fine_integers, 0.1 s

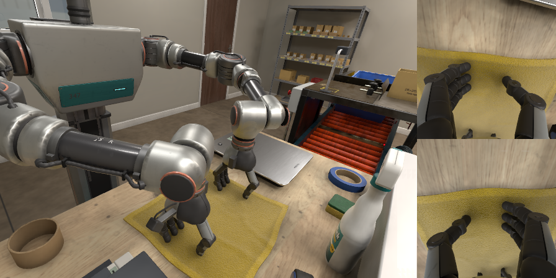R 686 -91 20, 0 0 -100, -99 -12 0, 58, tips 0 -39 145, 23 36 147, 0 36 147, -23 36 147. L 660 130 20, 0 0 -100, 99 11 0, 58, tips 0 39 145, 23 -37 147, 0 -37 147, -23 -37 147. Camera 912 -320 445, -56 68 -46, 74 67 8
68644,-9145,2029,23476,-20824,-52,5765,0,-3887,14500,2303,3643,14653,0,3647,14653,-2303,3646,14654,65971,13026,2030,-20896,-23439,26,5797,0,3894,14512,2303,-3677,14662,0,-3673,14660,-2303,-3672,14661

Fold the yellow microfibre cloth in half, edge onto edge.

68668,-9125,1859,23475,-20826,-48,5784,0,-3792,14500,2303,3747,14660,0,3647,14660,-2303,3648,14660,66022,13027,1892,-20906,-23440,27,5706,0,3796,14512,2303,-3665,14672,0,-3570,14659,-2303,-3570,14661
